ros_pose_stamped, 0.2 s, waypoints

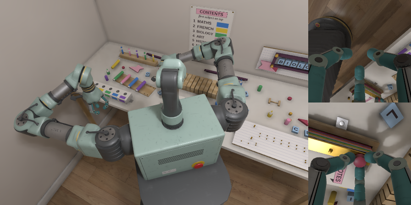R 487 -92 72, -1 0 -100, 63 -78 0, 18, tips 0 -17 147, 15 9 147, -14 8 147. L 369 303 215, 0 -1 -100, 85 52 0, 29, tips 0 23 147, 19 -11 147, -20 -11 147. Base. Camera -321 78 996, 64 -5 -77, -21 -97 -10
right_pose: {position: {x: 0.4869, y: -0.0919, z: 0.0715}, orientation: {x: -0.943, y: -0.332, z: 0.004, w: 0.000}}
right_gripper: {position: 0.0178}
right_thumb: {thumb_x: 0.0000, thumb_y: -0.0169, thumb_z: 0.1470}
right_index: {index_x: 0.0154, index_y: 0.0090, index_z: 0.1467}
right_middle: {middle_x: -0.0137, middle_y: 0.0082, middle_z: 0.1466}
left_pose: {position: {x: 0.3686, y: 0.3030, z: 0.2149}, orientation: {x: 0.490, y: 0.872, z: -0.003, w: 0.001}}
left_gripper: {position: 0.0294}
left_thumb: {thumb_x: 0.0000, thumb_y: 0.0229, thumb_z: 0.1468}
left_index: {index_x: 0.0195, index_y: -0.0111, index_z: 0.1468}
left_middle: {middle_x: -0.0197, middle_y: -0.0114, middle_z: 0.1468}
base: {forward: 0.0000, left: 0.0000, turn_left: 0.000}

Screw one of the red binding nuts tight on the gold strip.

right_pose: {position: {x: 0.4877, y: -0.0920, z: 0.0713}, orientation: {x: -1.000, y: -0.011, z: 0.000, w: 0.000}}
right_gripper: {position: 0.0026}
right_thumb: {thumb_x: 0.0000, thumb_y: -0.0116, thumb_z: 0.1449}
right_index: {index_x: 0.0088, index_y: 0.0057, index_z: 0.1438}
right_middle: {middle_x: -0.0084, middle_y: 0.0039, middle_z: 0.1436}
left_pose: {position: {x: 0.3685, y: 0.3031, z: 0.2149}, orientation: {x: 0.490, y: 0.872, z: -0.003, w: 0.000}}
left_gripper: {position: 0.0298}
left_thumb: {thumb_x: 0.0000, thumb_y: 0.0228, thumb_z: 0.1468}
left_index: {index_x: 0.0198, index_y: -0.0112, index_z: 0.1469}
left_middle: {middle_x: -0.0200, middle_y: -0.0115, middle_z: 0.1469}
base: {forward: 0.0001, left: 0.0002, turn_left: 0.000}
